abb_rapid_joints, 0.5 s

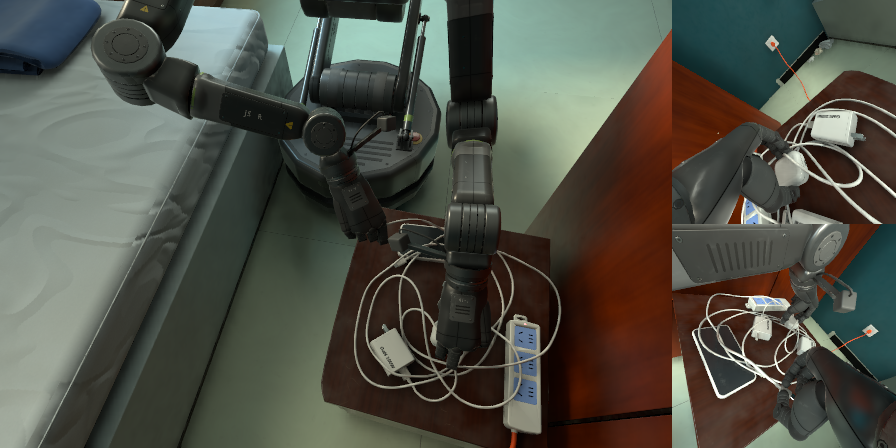R joints 108 5 -109 95 39 -51 81, 533 148 485, -7 12 -99, 82 57 2, 0, tips 18 37 106, 18 56 108, 6 45 63, -10 43 56, -22 42 51. L joints 55 13 -3 86 6 -73 -1, 703 306 461, 2 14 -99, -100 0 -2, 38, tips 13 -16 124, 25 -67 126, 8 -69 126, -10 -42 56, -22 -42 51. Torso joints 17. Camera 887 205 1147, -47 -18 -87, -22 97 -8
T_ROB_R: MoveAbsJ [108.3,5.3,-108.9,95.5,39.0,-50.7,81.2], vmax, fine, tool0;
T_ROB_R: g_MoveTo 0.0;
T_ROB_R: Set_thumb [18.0,36.8,105.8];
T_ROB_R: Set_index [18.5,56.2,108.3];
T_ROB_R: Set_middle [6.4,44.6,63.2];
T_ROB_R: Set_ring [-10.1,43.2,56.0];
T_ROB_R: Set_little [-22.0,41.7,50.8];
T_ROB_L: MoveAbsJ [55.0,13.1,-2.5,85.7,6.1,-73.3,-1.1], vmax, fine, tool0;
T_ROB_L: g_MoveTo 37.9;
T_ROB_L: Set_thumb [13.4,-15.5,124.5];
T_ROB_L: Set_index [25.2,-67.4,126.0];
T_ROB_L: Set_middle [8.3,-69.5,125.7];
T_ROB_L: Set_ring [-10.1,-41.8,56.4];
T_ROB_L: Set_little [-21.7,-41.9,51.2];
Set_torso [17.4];

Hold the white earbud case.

T_ROB_R: MoveAbsJ [103.0,11.7,-102.2,90.5,41.3,-37.7,86.5], vmax, fine, tool0;
T_ROB_R: Set_thumb [19.1,50.8,98.7];
T_ROB_R: Set_index [22.5,39.2,95.3];
T_ROB_R: Set_middle [6.4,44.7,63.1];
T_ROB_R: Set_ring [-10.2,43.1,55.9];
T_ROB_R: Set_little [-21.4,41.7,51.1];
T_ROB_L: MoveAbsJ [57.4,13.0,2.6,83.6,16.9,-79.6,6.5], vmax, fine, tool0;
T_ROB_L: g_MoveTo 23.4;
T_ROB_L: Set_thumb [18.5,-58.6,110.4];
T_ROB_L: Set_index [21.4,-45.7,118.7];
T_ROB_L: Set_middle [5.9,-48.1,116.7];
T_ROB_L: Set_ring [-10.4,-41.6,56.7];
T_ROB_L: Set_little [-21.3,-41.9,51.1];
